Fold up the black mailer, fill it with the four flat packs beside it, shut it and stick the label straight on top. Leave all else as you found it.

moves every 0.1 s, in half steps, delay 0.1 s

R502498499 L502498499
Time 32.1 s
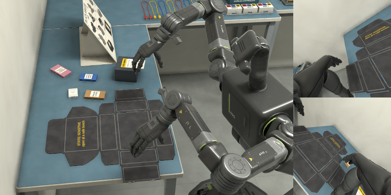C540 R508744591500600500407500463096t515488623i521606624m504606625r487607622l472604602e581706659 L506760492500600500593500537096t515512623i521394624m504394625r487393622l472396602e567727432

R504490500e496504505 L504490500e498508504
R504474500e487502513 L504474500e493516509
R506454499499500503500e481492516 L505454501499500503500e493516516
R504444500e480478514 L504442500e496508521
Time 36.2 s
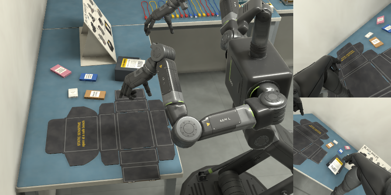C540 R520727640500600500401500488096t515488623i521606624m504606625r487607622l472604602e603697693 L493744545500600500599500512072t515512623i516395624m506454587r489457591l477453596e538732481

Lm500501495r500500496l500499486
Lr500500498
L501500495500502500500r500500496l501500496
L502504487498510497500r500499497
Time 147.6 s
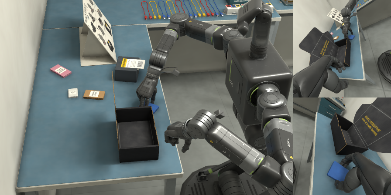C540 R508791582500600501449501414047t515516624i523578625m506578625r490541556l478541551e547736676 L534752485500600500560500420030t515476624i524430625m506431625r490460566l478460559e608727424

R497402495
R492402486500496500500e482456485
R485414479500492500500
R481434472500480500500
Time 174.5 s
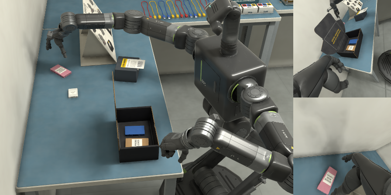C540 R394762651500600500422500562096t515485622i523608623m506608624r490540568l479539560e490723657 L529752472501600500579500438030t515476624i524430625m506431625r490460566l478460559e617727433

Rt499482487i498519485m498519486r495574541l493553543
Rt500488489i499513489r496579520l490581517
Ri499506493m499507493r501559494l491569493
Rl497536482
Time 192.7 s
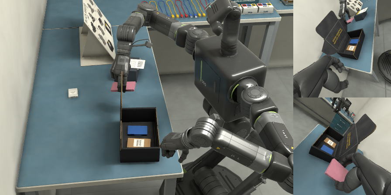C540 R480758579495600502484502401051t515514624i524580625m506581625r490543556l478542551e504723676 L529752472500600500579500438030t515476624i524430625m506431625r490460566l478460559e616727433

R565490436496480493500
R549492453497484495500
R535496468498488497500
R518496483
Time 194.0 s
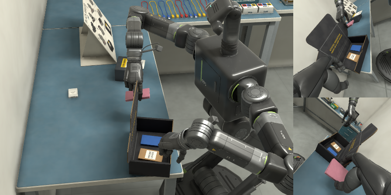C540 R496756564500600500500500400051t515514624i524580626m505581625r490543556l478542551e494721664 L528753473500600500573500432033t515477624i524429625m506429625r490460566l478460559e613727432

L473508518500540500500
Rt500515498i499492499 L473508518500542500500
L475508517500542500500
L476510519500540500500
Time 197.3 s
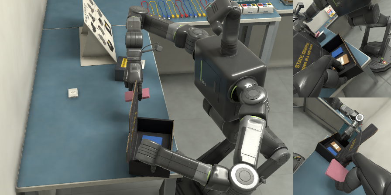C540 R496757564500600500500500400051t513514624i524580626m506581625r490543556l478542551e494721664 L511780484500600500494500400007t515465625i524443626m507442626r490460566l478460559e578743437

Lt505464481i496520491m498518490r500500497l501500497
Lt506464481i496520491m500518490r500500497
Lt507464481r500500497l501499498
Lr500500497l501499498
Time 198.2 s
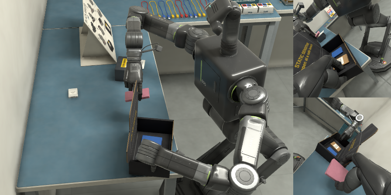C540 R496757564500600500500500400051t514514624i524580626m506581625r490543556l478542551e494721664 L511780484500600500495500400003t515463624i525446625m506444625r490460559l479460553e578743437

hold
Lr499499499
hold
hold
R504496519
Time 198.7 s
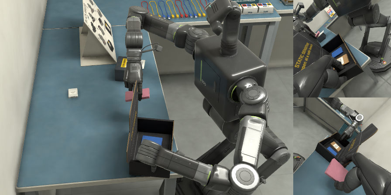C540 R496757564500600500501500400051t515514624i524580625m506581625r490543556l478542551e494721664 L511780483500600500495500400003t515463624i525446626m506444625r490458557l478459551e579743437

R505496536
R506496557
R504498570
R497498574
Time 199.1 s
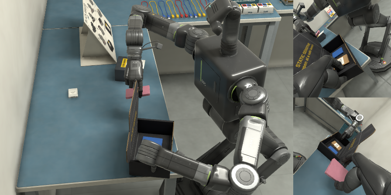C540 R496756570500600500500500400051t515514624i524580625m506581625r490543556l478542551e499722670 L511780483500600500495500400003t515463624i525445626m507444625r490458556l478459551e579743437

R490498573
R479498570 L501498502
R470498567
R464496565t500515498 L500498504
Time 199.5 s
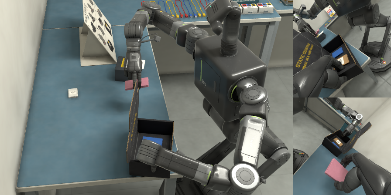C540 R495756583500600500501500400051t515514624i524580625m506581625r490543556l478542551e511724682 L511780483500600500495500400003t515463624i525446626m506444625r490458556l478459551e579743437

R466496564 L500498507500498500500
R471496557 L496498514500496500500
R475498547 L495498519500492500500
R480498537 L492498526500490500500e496494500
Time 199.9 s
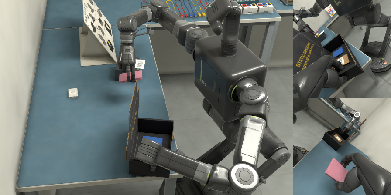C540 R487756597500600499501499400051t515514624i524580625m506581626r490543556l478542551e519724688 L511780485500600500496500400003t515463624i525446625m507444625r490458556l478459551e578743438

R486498527 L491498528500486500500
R494498513 L487498533500486500500
R498498504 L487498538500484500500
L487498540501484502500
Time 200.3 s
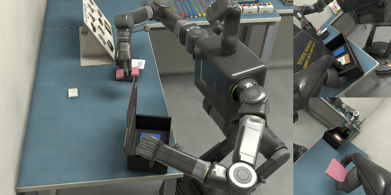C540 R484756603500600500501500400051t515514624i524580625m506581626r490543556l478542551e522724689 L509780490501600500503500400003t514463624i525446625m507444625r490458556l478459551e576743438

L487498538499484503500
L489498537500484500500t507464480r500499499
L490498534500484500500
L491498528500488500500
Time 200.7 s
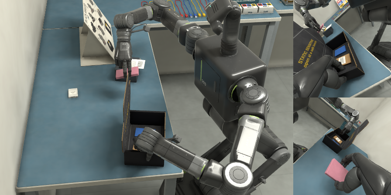C540 R484756603500600500501500400051t515514624i524580625m506581626r490543556l478542551e522724689 L506780498500600500515500401003t514463624i525447625m507443625r490458556l478459551e574743439

L493498523501490502500
L496498516501492502500
L497498511
Lt509463480
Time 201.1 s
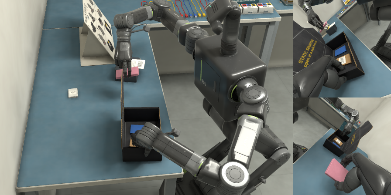C540 R484756603500600500501500400051t515514624i524580625m506581626r490543556l478542551e522724689 L504780503500600500522500403003t514463624i525447625m507444625r490457556l478459551e572744440

hold
L502498499
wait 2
R521498488500504500500 L502496499t504480492i497509496m499510495
R542498473500508500500 L502494499t499500500i500501500m500501500
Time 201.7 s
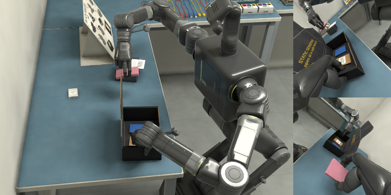C540 R484756603500600500501500400051t515514624i524580625m506581626r490543556l478542551e522724689 L504780504500600501523501403003t514463624i525447625m507444625r490457556l478459551e572744440

R561496455501512502500 L502492499t500501500i500499500m500499500
R568498439501514502500 L502488499t500501500i500498500m500498500
R562498424500510500500 L502470499t501501499i500498499m500498499
R552500416499506498500e434490460 L502446496t501502500i500497500m500498500
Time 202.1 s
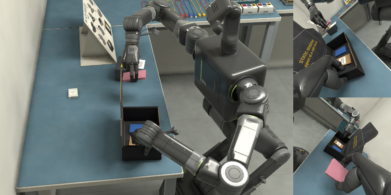C540 R494756595499600500493500400051t515514624i524580625m506581626r490543556l478542551e521724689 L504779504500600500523500403008t513466624i525445625m507442626r490457556l478459551e571744440

R537498409 L510422485500498500500t501508500i500490500m500492500r500500503l500500502
R524500407500498500500 L520412474499496498500t501510500i500487500m500490500r500501504l500501503e514454485
R515500412 L528424465500484500500t501508500i499489500r500502507l501502506
R511500424 L534446459500470500500t501503500l501502505
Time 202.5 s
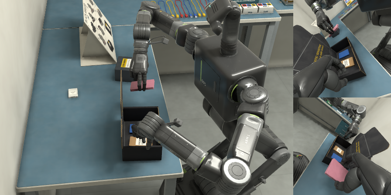C540 R501756577500600500491500400051t515514624i524580625m506581626r490543556l478542551e506722677 L506766502500600500524500403022t514472624i525437625m507435626r490458558l478459553e572738439

R508498442498498501500 L542464450500462500500r500499504l500500503
R506498459 L546474445500462500500r500500502l500500502
L551480440500462500500r500500502l500500502
R501498495 L552484439500462500500
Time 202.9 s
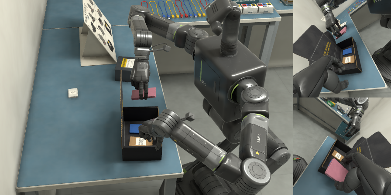C540 R503756565500600500493500400051t515514624i524580625m506581626r490543556l478542551e495721666 L513757492499600500545500411030t515476624i524431625m507431625r490458564l478460558e586733434

L551484437500462500500
R501498502 L551484437499464498500r500501501
L546484445500468500500
L540488453500472500500
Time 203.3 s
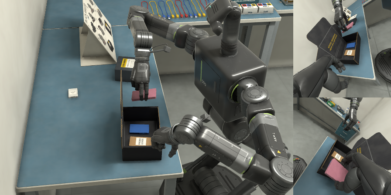C540 R503756564500600500493500400051t515514624i524580625m506581626r490543556l478542551e495721665 L523754479500600500567500426030t515476624i524431625m507431625r490459565l478461559e605730432

L530490464500478500500
L520492474499484498500
L511496487
hold
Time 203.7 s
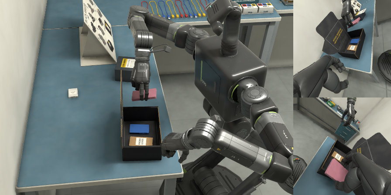C540 R503756564500600500493500400051t515514624i524580625m506581626r490543556l478542551e495721665 L530752471500600500578500438030t515476624i524431625m507431625r490460566l478461559e617727433

L500498500500500500500
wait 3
L499500503
L497500502
hold
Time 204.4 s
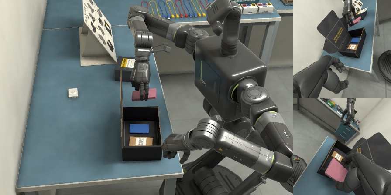C540 R503756564500600500493500400051t515514624i524580625m506581626r490543556l478542551e495721665 L530752471500600500579500439030t515476624i524431625m507431625r490460566l478461559e618727433

hold
R501498502 L501498502
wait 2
R496510477501498506500
R493522448501496513500
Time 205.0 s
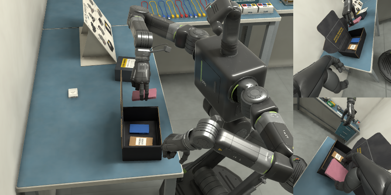C540 R503756564500600500493500400051t515514624i524580625m506581626r490543556l478542551e495721665 L530753471500600500579500439030t515476624i524431625m507431625r490460566l478461559e618727433

R490536420502496522500
R488546409500496528500
R490566420500496523500e461520414
R493586444500496516500
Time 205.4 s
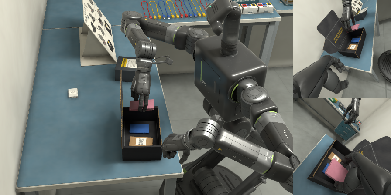C540 R501763550487599501495500400051t515514624i524580625m506581626r490543556l478542551e486722649 L530753471500600500579500439030t515476624i524431625m507431625r490460566l478461559e618727433

R496592474499498510500
R499586494
R499566503
R501548502t501512498i500494499m500495499
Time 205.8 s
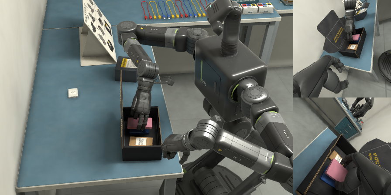C540 R499780543479598501497500400051t515514624i524580625m506581626r490543556l478542551e483731641 L530753471500600500579500439030t515476624i524431625m507431625r490460566l478461559e618727433

R501526502t500504500i500498500m500498500
R501510502t500499500i500501500m500501500
Rt500499500i500502500
Rt500499500i500502500m500502500
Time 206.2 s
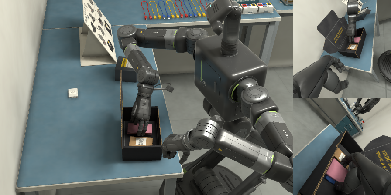C540 R499787542479598500497500400053t515513624i524581625m506581626r490543556l478542551e483735641 L530753471500600500579500439030t515476624i524431625m507431625r490460566l478461559e618727433

Rt500498500i500503500m500503500
Rt500494500i500505500m500506500r500499501l500499501
Rm500505500r500499502
Rm500503500r500498506l501498505
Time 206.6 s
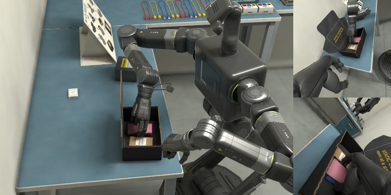C540 R499787543479598501497500400062t515509624i524585625m506586626r490542556l478541551e483735641 L530753471500600500579500439030t515476624i524431625m507431625r490460566l478461559e618727433

Rr500499504l501499504
Rr500497504l501498504
Rr500498503l500499504
Rr500499503l500499504
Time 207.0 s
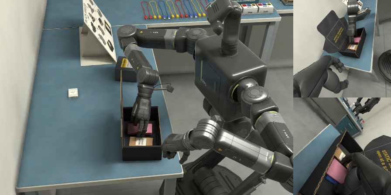C540 R499787543479598501497500400066t515506624i524587625m506588626r490540562l479539556e483735641 L530753471500600500579500439030t515476624i524431625m507431625r490460566l478461559e618727433

Rr500500502l500500503
hold
Rr500501501
R501484502r500501501
R501458502r500501501
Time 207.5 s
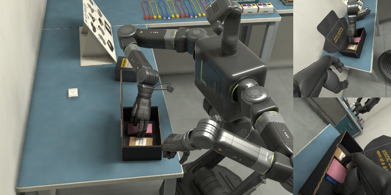C540 R499787543479598501497500400066t515506624i524587625m506588626r490540565l478539559e483735641 L530753471500600500579500439030t515476624i524431625m507431625r490460566l478461559e618727433

R500426504r500500501e496450505
R502402511
R503388521500502500500t500501500i500499500m500499500
R506386529499506498500
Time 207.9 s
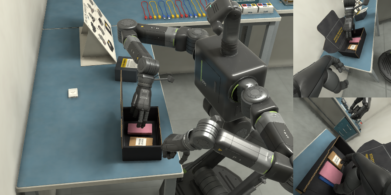C540 R499772544479598500497500400066t515506624i524587625m506588626r490540566l479539559e483727642 L530753471500600500579500439030t515476624i524431625m507431625r490460566l478461559e618727433

R508388542499508498500
R509392550501510497500
R510396557501510497500e526444545
R511398558499510498500e533448548
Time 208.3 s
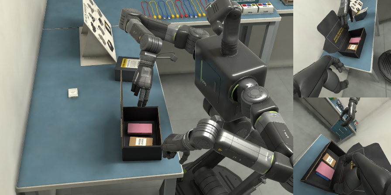C540 R501750552480598501491499400065t515507624i524586625m506587626r490540566l479539559e486716648 L530753471500600500579500439030t515476624i524431625m507431625r490460566l478461559e618727433

R512398560499510498500e535454547
R512396560499510498500e533460541
R509400559501510497500e532464539
R508398560499512498500
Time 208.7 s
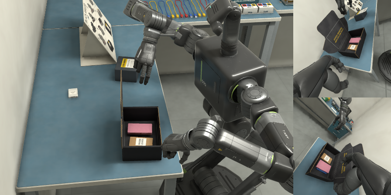C540 R503730563481598501484498401065t515507624i524586625m506587626r490540566l479539559e492707657 L530752471500600500579500439030t515476624i524431625m507431625r490460566l478461559e618727433

R498406564499514498500
R484414567499516498500
R464434570500524496500
R449456567497532495500
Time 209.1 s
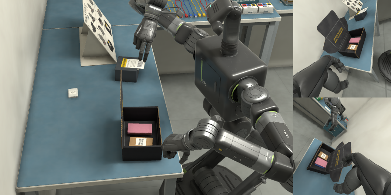C540 R502712576482598502475497403065t515507624i524586625m506587626r490540566l479539559e499702665 L530753471500600500579500439030t515476624i524431625m507431625r490460566l478461559e618727433

R435474564497538495500
R424486564497540495500
R417494565497540495500
R417496565497540495500
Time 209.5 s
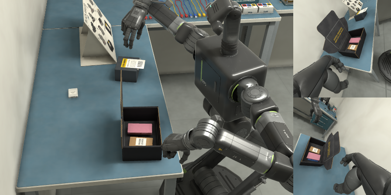C540 R489707589487599504451497413065t515507624i524586625m506587626r490540566l479539559e504704672 L530752471500600500579500439030t515476624i524431625m507431625r490460566l478461559e618727433

R417496565498540497500e520510523
R416496566498540497500
R416494566496540498500
R417496565495540496500
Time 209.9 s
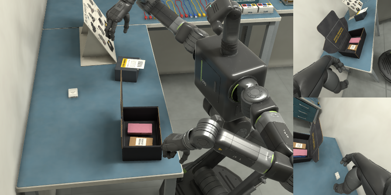C540 R473706602492600504429497430065t515507624i524586625m506587626r490540566l479539559e508707676 L530752471500600500579500439030t515476624i524431625m507431625r490460566l478461559e618727433

R417500560495540496500
R419508552497540495500
R422526541498536497500
R421548528499530498500
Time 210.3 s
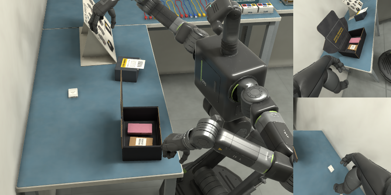C540 R457707614497600503412498452065t515507624i524586625m506587626r490540566l479539559e508709677 L530752471500600500579500439030t515476624i524431625m507431625r490460566l478461559e618727433

R424568512499524498500
R431584497499518498500
R436592486500514500500
R439596483498514501500e491516493
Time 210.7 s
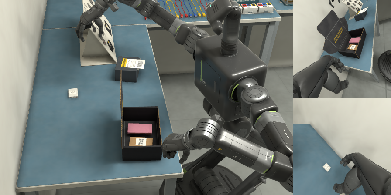C540 R442722616499600502406500466065t515507624i524586625m506587626r490540566l479539559e506713677 L530752471500600500579500439030t515476624i524431625m507431625r490460566l478461559e618727433

R440596482497514499500
R440598482497514499500
R440598482499514498500
R440598482500514500500
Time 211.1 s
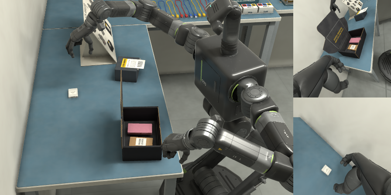C540 R430741612500600501403500475065t515507624i524586625m506587626r490540566l479539559e504717675 L530752471500600500579500439030t515476624i524431625m507431625r490460566l478461559e618727433

R444600484498514501500
R452604486498512501500
R465600488498510501500
R477588493e487520487
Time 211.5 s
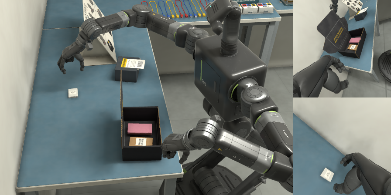C540 R419762609501600501401501484065t515507624i524586625m506587626r490540566l479539559e498722670 L530753471500600500579500439030t515476624i524431625m507431625r490460566l478461559e618727433

R488572495
R496554500
R501534502
R503516501
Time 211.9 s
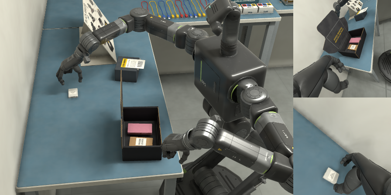C540 R417775608501600500401501485065t515507624i524586625m506587626r490540566l479539559e497726668 L530753471500600500579500439030t515476624i524431625m507431625r490460566l478461559e618727433

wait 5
R500496500
hold
R502496499
hold
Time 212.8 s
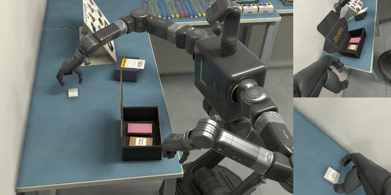C540 R417777608501600500401501485065t515507624i524586625m506587626r490540566l479539559e497727668 L530753471500600500579500439030t515476624i524431625m507431625r490460566l478461559e618727433

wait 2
R502516499500502500500
R503536498
R505552497500502500500
R503554498
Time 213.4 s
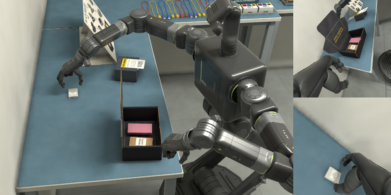C540 R417779608500600500401501486065t515507624i524586625m506587626r490540566l479539559e497728668 L530752471500600500579500439030t515476624i524431625m507431625r490460566l478461559e618727433

R502546499
R500534500
R502516499
hold
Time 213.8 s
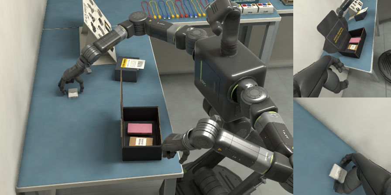C540 R417790607501600500401501487065t515507624i524586625m506587626r490540566l479539559e496731667 L530753471500600500579500439030t515476624i524431625m507431625r490460566l478461559e618727433

R503498501
R501498502t500503500i500497500m500497500
Rt500505500i500495500m500495500
Ri500495500m500495500
